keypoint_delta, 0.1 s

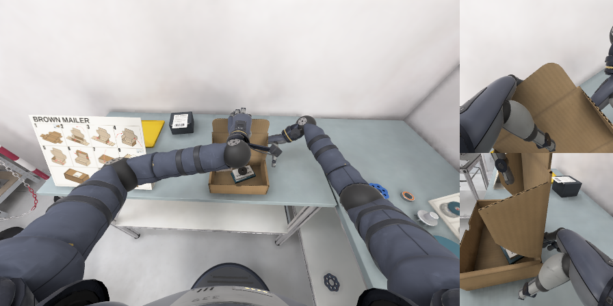R 145 556 444, -26 87 -43, -85 0 52, 91, tips 15 -6 125, 21 100 126, 4 100 125, -13 101 121, -28 100 104. L 55 397 459, 7 80 60, -9 60 -79, 96, tips 15 12 123, 21 -104 125, 4 -106 126, -13 -107 121, -28 -105 102. Base. Head 1 49. Camera 1468, 0 76 66, 100 0 0

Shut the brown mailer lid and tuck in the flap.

R500501501504499496496499501t500500500m500500500l500500500 L499525477505487542502459517t500500500i500498499m500501500r500500500l500500500 B500500500
